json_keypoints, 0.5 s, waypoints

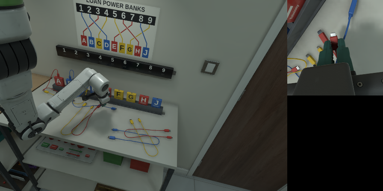R 741 -55 933, 41 14 -90, -52 -77 -36, 12. Base. Camera 52 -379 1549, 81 10 -58, 21 -97 13
{"arm": {"points": [692.0, -72.2, 1041.2, 749.3, -43.0, 938.6, 732.6, -67.6, 927.3]}, "base": [0.0, 0.0, 0.000]}

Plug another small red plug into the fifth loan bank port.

{"arm": {"points": [678.2, -86.3, 1066.0, 761.1, -52.5, 985.5, 746.8, -55.7, 971.9]}, "base": [0.1, 0.1, 0.000]}
